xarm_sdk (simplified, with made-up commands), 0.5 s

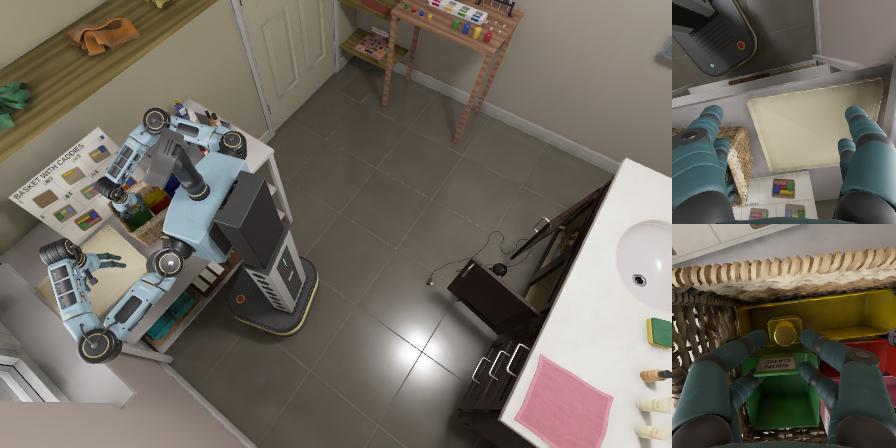R 497 17 878, 16 -9 -98, -52 -85 0, 30, tips 19 -23 131, 19 23 131, -19 23 131, -19 -23 131. L 346 315 1022, 4 -3 -100, 50 87 0, 112, tips 19 66 131, 19 -66 131, -19 -66 131, -19 66 131. Base. Camera -588 424 2210, 17 -41 -90, -94 -33 -3
right.set_servo_cartesian([496.8, 16.6, 878.3, -179.9, -10.4, -31.4])
right.set_gripper_position(228)
right.move_thumb(18.6, -23.3, 131.4)
right.move_index(18.6, 22.9, 131.0)
right.move_middle(-18.6, 22.5, 131.2)
right.move_ring(-18.6, -22.6, 131.0)
left.set_servo_cartesian([346.4, 315.5, 1021.7, -179.7, 2.9, 150.3])
left.set_gripper_position(850)
left.move_thumb(18.7, 66.1, 131.1)
left.move_index(18.6, -66.2, 131.2)
left.move_middle(-18.6, -65.8, 131.1)
left.move_ring(-18.6, 66.3, 131.2)
base.move(0.0, 0.0, 0.0)

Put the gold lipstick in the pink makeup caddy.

right.set_servo_cartesian([508.8, -31.5, 966.6, -180.1, -11.7, -28.7])
right.set_gripper_position(267)
right.move_thumb(18.6, -25.7, 131.3)
right.move_index(18.6, 25.6, 130.9)
right.move_middle(-18.6, 25.0, 131.2)
right.move_ring(-18.6, -25.6, 130.9)
left.set_servo_cartesian([345.9, 315.6, 1021.9, -179.8, 2.9, 150.3])
left.move_index(18.6, -65.8, 131.2)
left.move_middle(-18.6, -65.8, 131.2)
left.move_ring(-18.6, 66.2, 131.3)
base.move(0.1, 0.1, 0.0)
